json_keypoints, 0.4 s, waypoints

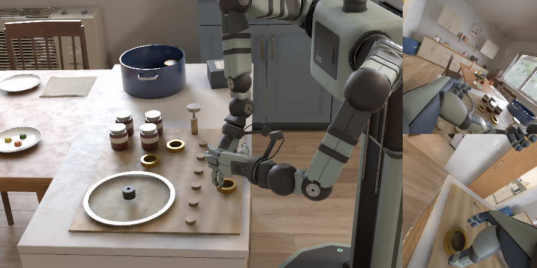R 437 44 850, 0 1 -100, 79 61 1, 70, tips 13 -2 105, 20 81 106, 5 81 105, -8 34 55. L 486 214 1052, -16 -98 -14, -99 16 0, 71, tips 12 2 104, 17 -81 105, 4 -81 105, -11 -81 102. Base. Camera 847 1394 1792, -21 -84 -49, -96 27 -5
{"right": {"points": [436.4, 43.5, 970.3, 401.4, 16.3, 850.0, 472.7, 71.9, 850.6], "thumb": [12.5, -2.1, 104.6], "index": [20.3, 81.0, 105.6], "middle": [5.4, 80.9, 105.3], "ring": [-8.4, 34.1, 55.3]}, "left": {"points": [505.2, 331.1, 1069.1, 441.2, 221.3, 1052.0, 530.5, 206.5, 1052.1], "thumb": [12.5, 2.2, 104.2], "index": [17.4, -80.9, 105.5], "middle": [3.7, -80.9, 105.4], "ring": [-10.6, -81.2, 102.5]}, "base": [0.0, 0.0, 0.000]}

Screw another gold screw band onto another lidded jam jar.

{"right": {"points": [437.8, 41.0, 968.3, 402.7, 13.8, 848.0, 474.2, 69.5, 848.6], "thumb": [13.1, -3.0, 104.6], "index": [20.3, 80.5, 105.6], "middle": [5.4, 79.8, 105.3], "ring": [-8.4, 33.8, 55.1]}, "left": {"points": [503.9, 330.9, 1069.2, 441.2, 220.4, 1051.7, 530.8, 206.7, 1052.0], "thumb": [12.5, 2.7, 104.2], "index": [17.2, -81.7, 105.6], "middle": [3.7, -80.8, 105.4], "ring": [-10.6, -81.6, 102.5]}, "base": [-0.2, -0.4, 0.000]}
